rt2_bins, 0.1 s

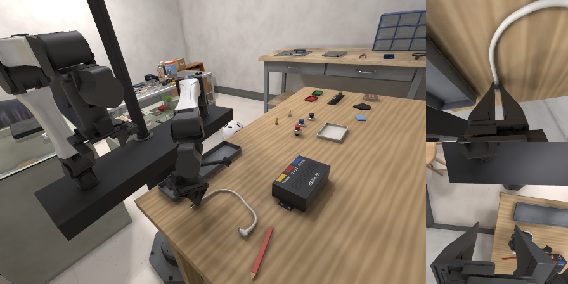R 247 -258 1029, -1 1 -100, 8 100 1, 75. L 403 -132 815, -8 -35 -93, 97 -24 1, 11. Camera 759 -407 1289, -58 63 -52, 78 61 -13

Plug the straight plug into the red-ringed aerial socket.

0 128 128 128 128 128 128 0 127 129 131 128 129 130 251
